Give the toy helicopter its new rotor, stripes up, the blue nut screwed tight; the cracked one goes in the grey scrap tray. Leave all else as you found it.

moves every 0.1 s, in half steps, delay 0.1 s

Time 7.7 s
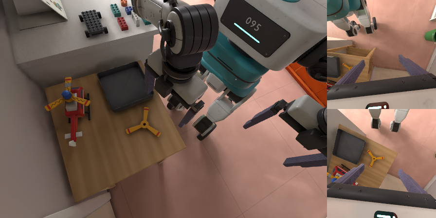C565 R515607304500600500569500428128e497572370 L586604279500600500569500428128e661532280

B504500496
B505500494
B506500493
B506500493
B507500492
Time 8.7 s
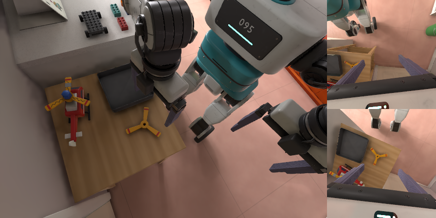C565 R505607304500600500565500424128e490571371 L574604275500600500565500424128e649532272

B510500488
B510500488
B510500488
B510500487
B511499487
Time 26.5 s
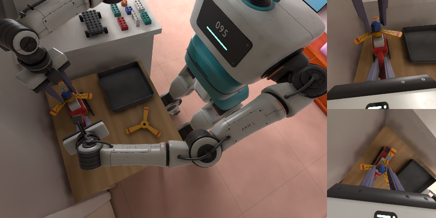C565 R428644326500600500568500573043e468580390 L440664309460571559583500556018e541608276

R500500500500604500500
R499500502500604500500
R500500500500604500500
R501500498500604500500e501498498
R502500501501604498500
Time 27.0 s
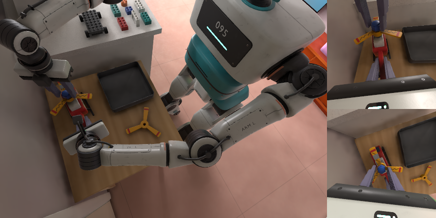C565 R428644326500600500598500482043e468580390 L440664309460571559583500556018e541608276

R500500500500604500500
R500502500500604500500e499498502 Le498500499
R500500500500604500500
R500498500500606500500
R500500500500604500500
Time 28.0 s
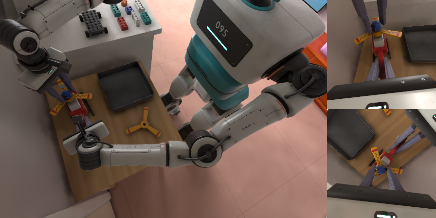C565 R428644326500600500443500418043e468580390 L440664309460571559583500556018e541608275

R500500500500604500500
R499500502500598500500
R500500500498560499500
R500500500500520500500
hold
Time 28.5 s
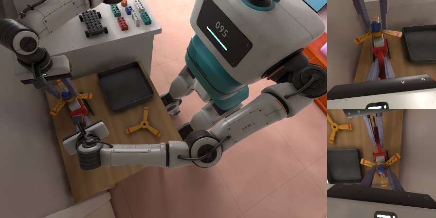C565 R428644326500600500404500472043e468580390 L440664309460571559583500556018e541608275

R500500500500500500460
R500500500500500500460
R500500500500498500460
hold
hold
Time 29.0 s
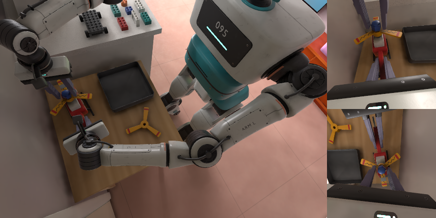C565 R428644326500600500404500471031e468580390 L440664309460571559583500556018e541608275

R500500500500500500490
R500500500500494500490
R500500500500456500490
R500500500500416500500e499496502
R500500500500400500500 Le502502501
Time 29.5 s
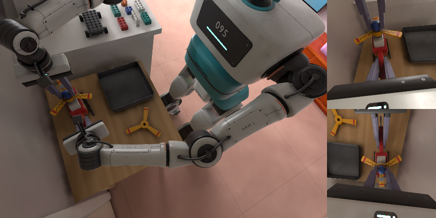C565 R428644326500600500419500442031e468580390 L440664309460571559583500556018e541607275

R500500500500396500500
R500500500500396500500e502498501
R500500500498396499500
R500500500498394499500
R500500500500394500500
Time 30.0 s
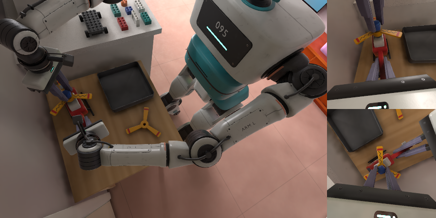C565 R428644326500600500506500400031e468580390 L440664309460571559583500556018e541608275

R498500499500396500500e503496499
R498500499498396499500
R501500498498396499500
R501500498500396500500
R501500498498396499500e499496502 Le497500501
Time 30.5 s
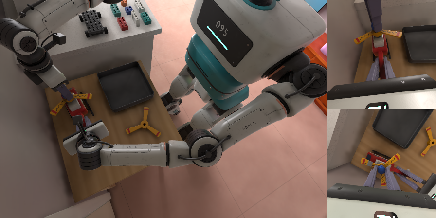C565 R428644326500600500587500451031e468580389 L440664309460571558582500557018e541608276

R501500498498396499500
R501500498498394499500
R501500498498394499500
R501500498498396499500
R503500499500396500500e500496500 Le497500501
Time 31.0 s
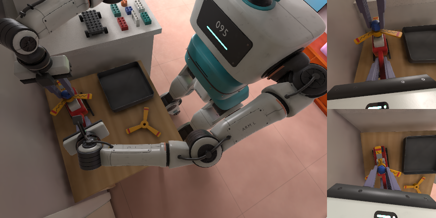C565 R428644326500600500588500547031e468580390 L440664309460571558582500557018e541608275

R503500499500396500500
R501500498498396499500
R501500498498396499500
R501500498500396500500e501496498
R503500499500394500500
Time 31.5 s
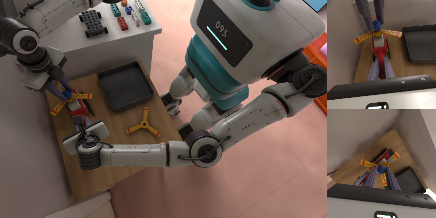C565 R428644326500600500508500600031e468579390 L440664309460571559583500556018e541607275

R503500499500394500500
R500500500501396498500
R500500500501404498515
R502500501500440500512
hold
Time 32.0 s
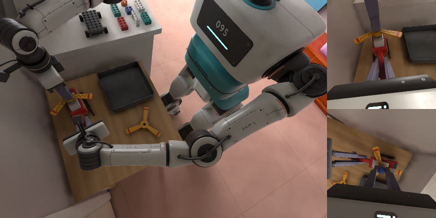C565 R428643326500600500430500571037e468580390 L440664309460571559583500556018e541607276

R500500500500498500500
hold
hold
hold
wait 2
R500500500500544500500e501492498 Le498500499
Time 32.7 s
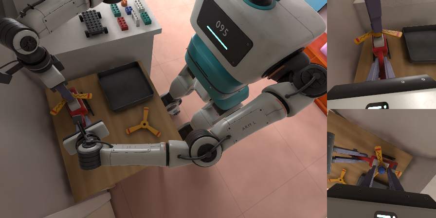C565 R428643326500600500429500571043e468580390 L440664309460571559583500556018e541607276

R500500500500590500500
R500500500500604500500
R500500500500604500500
R500502500500606500500e501498498
R500502500500606500500
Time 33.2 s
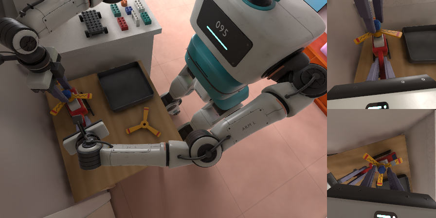C565 R428644326500600500515500599043e468579390 L440664309460571559583500556018e541607275

R500500500500604500500
R499500502500604500500
R499500502501606498500e502498497
R500500500501606498500
R501500498500604500500
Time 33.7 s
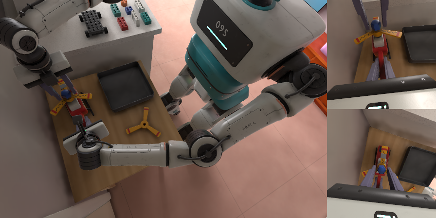C565 R428643326500600500592500539043e468579390 L440664309460571559583500556018e541607276

R500502500500604500500e500498500 Le498500499
R497500501500606500500
R500498500500606500500
R500500500501606498500
R500500500501604498500e502496497 Le498500499
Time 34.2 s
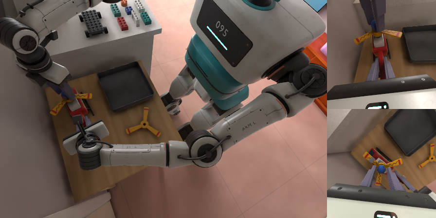C565 R428643326500600500582499443043e468580390 L440664309460571559583500556018e541607275

R500500500502604501500
R500500500502606501500
R500500500500606500500
R500500500500604500500
R499500502500604500500e501498503
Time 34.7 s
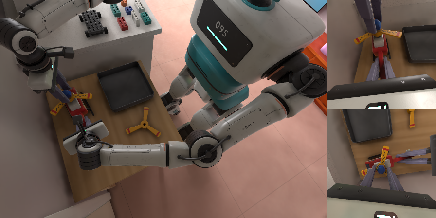C565 R428643326500600500496500400043e468580389 L440664309460571559583500556018e541607275

R500500500500606500500 Le502508504
R500500500500606500500
R500500500500604500500
R500500500500604500500e499496502 Le500498500
R500500500500598500500
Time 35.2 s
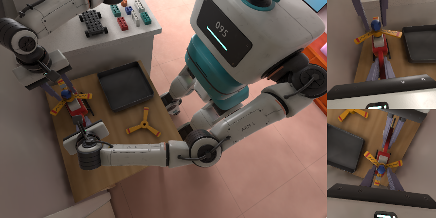C565 R428644326500600500413500451043e468579389 L440664309460571559583500556018e541608276

R500500500500560500500
R500500500500520500500
R500500500
R500500500500500500460
R500500500500500500460
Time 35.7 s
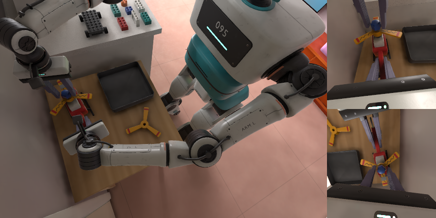C565 R428643326500600500403500476043e468579389 L440664309460571559583500556018e541608276

R500500500500500500460
R500500500500500500469
R500500500500492500500
R500500500500454500500
R500500500500416500500
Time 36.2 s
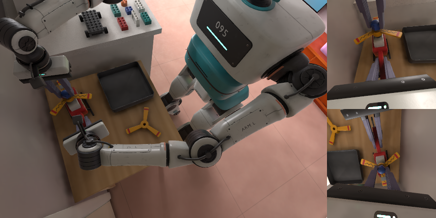C565 R428643326500600500408500462030e468580389 L440664309460571558582500557018e541608276

R500500500500398500500e502494501
R500500500498394499500
R500500500498394499500
R500500500500396500500
R500500500500396500500
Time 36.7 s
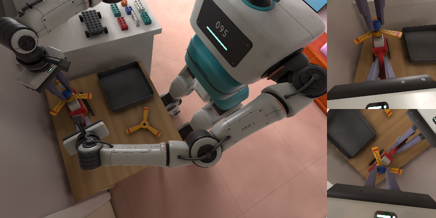C565 R428643326501600500482500402030e468579389 L440664309460571558582500557018e541608275

R500500500500394500500
R500500500499394502500e499494502
R500500500499394502500
R500500500500394500500
R498500499500396500500
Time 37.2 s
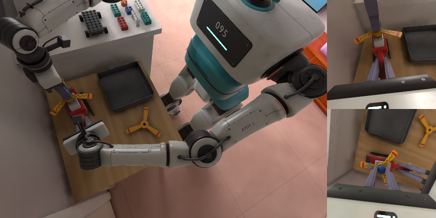C565 R428643326500600500574500433029e468579390 L440664309460571558582500557018e541608275

R498500499500396500500
R500500500500394500500e500496500
R500500500500394500500
R500500500500394500500
R500500500500396500500
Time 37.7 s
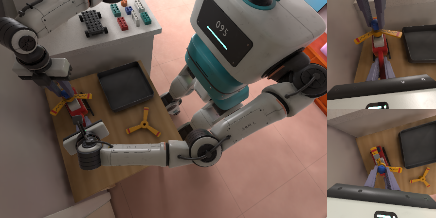C565 R428643326500600500596500527029e468579389 L440664309460571558582500557018e541608276

R500500500498396499500e502496501
R500500500498394499500
R500500500500394500500
R498500499500394500500
R498500499500394500500
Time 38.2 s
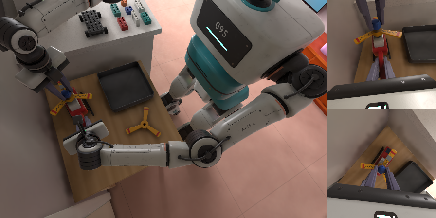C565 R428643326500600500528500596029e468579389 L440664309460571558582500557018e541608275

R500500500500396500500e501496503
R500500500498396499500
R500500500498394499500
R500500500500402500515
R498500499500440500514
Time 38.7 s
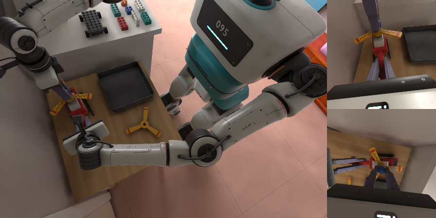C565 R428643326500600500436500577029e468579389 L440664309460571558582500557018e541608276

R498500499498480499500
hold
R500500500500500500500
hold
hold
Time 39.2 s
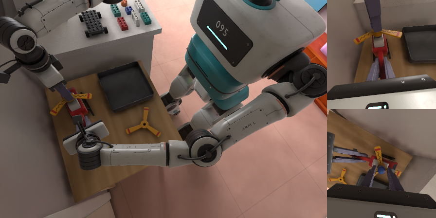C565 R428643326500600500429500570043e468579389 L440664309460571559582500557018e541608276

hold
R500500500500546500500e499494502 Le498500499
R500500500500590500500
R500500500500604500500
R500500500500606500500
R500500500500608500500e500496500
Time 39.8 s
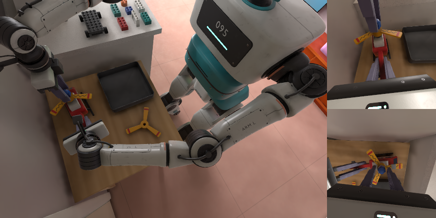C565 R428643326500600500485500599043e468579390 L440664309460571558582500557018e541608275

R500500500500608500500
R500500500502606501500
R500500500502606501500
R500500500500606500500e500498500
R500500500500606500500
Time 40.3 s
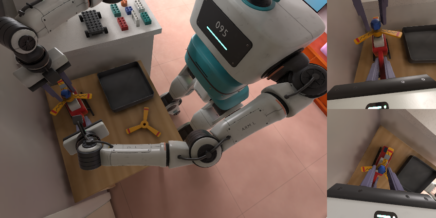C565 R428643326500600500577500564043e468579390 L440664309460571558583500557018e541608275

R500500500500606500500
R502502501501606498500
R499500502501606498500e500496500 Le498500499
R500500500500606500500
R500500500500606500500
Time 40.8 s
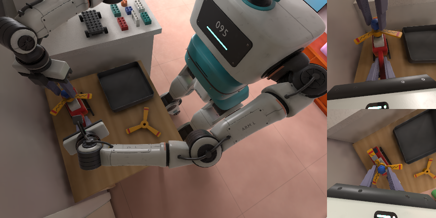C565 R427643326500600500595500468043e468579390 L440664309460571559583500556018e541608275

R500500500500606500500
R500500500500606500500e500494500
R501500498500606500500
R500500500500606500500
R500500500500606500500
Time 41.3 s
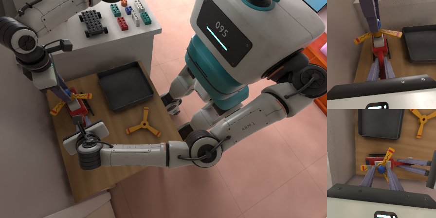C565 R428643326500600500522500402043e468579390 L440664309460571559583500556018e541608275

R500500500500606500500
R500500500500606500500e499498497
R500500500500606500500
R500500500500606500500
R500502500500606500500e500498500 Le498500499
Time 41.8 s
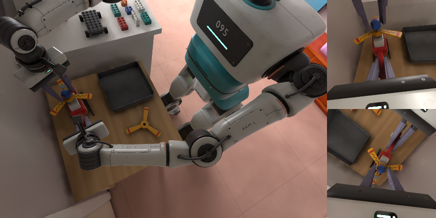C565 R427643326500600500428500430043e468579389 L440664309460571559583500556018e541607276

R500500500500600500500
R500498500500562500500
hold
R500500500500502500500
R500500500500500500460
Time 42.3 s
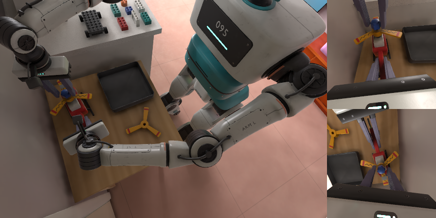C565 R427643326500600500402500481043e468579389 L440664309460571559583500556018e541607275

R500500500500500500460
R500502500500500500460
hold
R500500500500498500469
hold
R500500500500492500500
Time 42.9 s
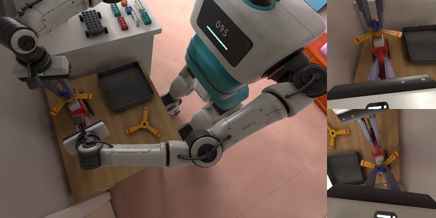C565 R428643326500600500402500481030e468579389 L440664309460571558582500557018e541607275

R500500500500456500500
R500500500500416500500
R500500500500398500500
R500500500498394499500e502496501
R500500500498394499500
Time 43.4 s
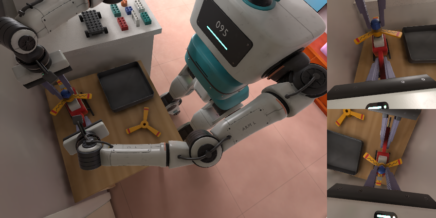C565 R428643326500600500433500426030e468579389 L440664309460571558582500557018e541608275

R498500499500394500500
R498500499500394500500
R500500500499396502500e497498505
R500500500497396501500
R500500500498394499500
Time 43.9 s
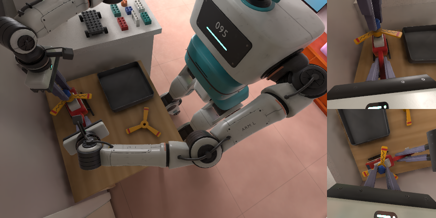C565 R428643326500600500527500404030e468579390 L440664309460571558582500557018e541607275

R498500499500394500500 L502500501500500500500
R498500499500394500500e502496497
R500500500500394500500
R500500500500394500500
R500500500500394500500
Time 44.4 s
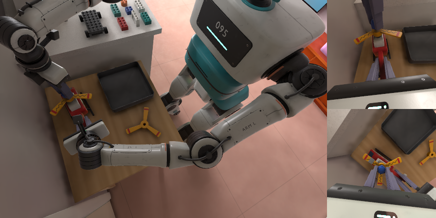C565 R428643326500600500596500472030e468579390 L440664309460571558582500557018e542608275

R500500500500394500500e500494500
R500500500500394500500 Le498502503
R500500500500394500500 L500500500
R500500500500396500500
R500500500500394500500e499494497
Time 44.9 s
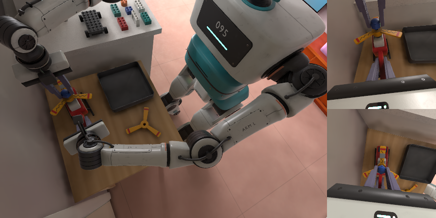C565 R428642326500600500574500567030e468579390 L440664309460571558582500557018e541608275

R500500500500394500500
R500500500500402500500
R500496500500440500500
R500494500500480500500
hold
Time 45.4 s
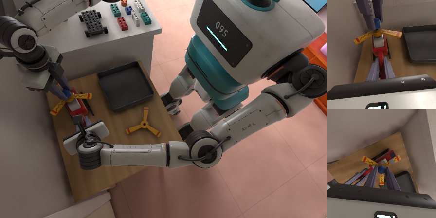C565 R428642326500600500506500600030e468578390 L440664309460571558582500557018e541608275

R500498500
hold
hold
R500488500 L500500500500500500524
R499476502500498500500
R496470519500488500500
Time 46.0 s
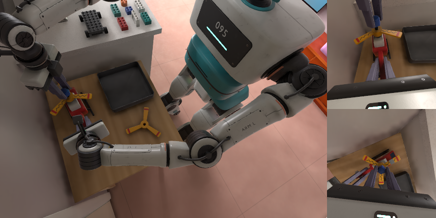C565 R427639326500600500505500600030e468577390 L440664309460571558582500557018e541608275

R493472540500478500500
R487480569499464497500
R484492590499452497500e480496590 L501498498
R482498601501446498500e486494599 L504490493
R482498601501444498500 L511480485
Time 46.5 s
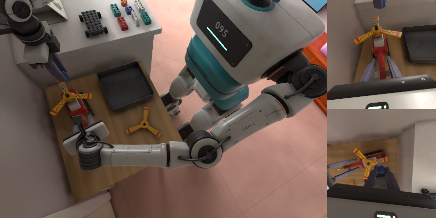C565 R424635346500600500468500595030e463575410 L440663308460571558582500557042e542608274

R485498593501448498500 L516460481499496497500
R487498581500456500500 L515440486497490494500
R492498558500468500500 L507430509493474489500
R493500535501482498500 L498434531491456483500
R497500517503492499500 L493450544491446481500
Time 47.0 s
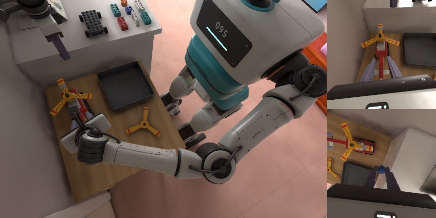C565 R421634365501600500437501577030e464576426 L442648309455577546569497572042e546601264

L490468548491440483500
L490478552493434489500e470466527
L490482552495432492500
L490482548497436498500
L492484542496442502500
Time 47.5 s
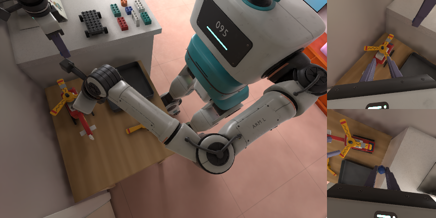C565 R421634366500600500436500577030e464576426 L440641322446583510516498599042e538591273

L495486532497456505500
L497492521498472503500
L498496508499486502500
hold
hold
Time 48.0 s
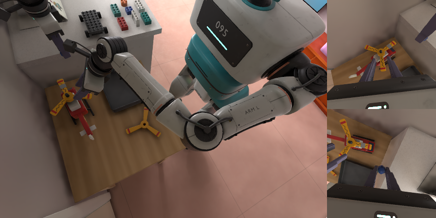C565 R421634366500600500436500577030e464576426 L439639327443582495492501600042e533589280

L502510501
L502522501
L503532499
L503536499502500501500
L503532499
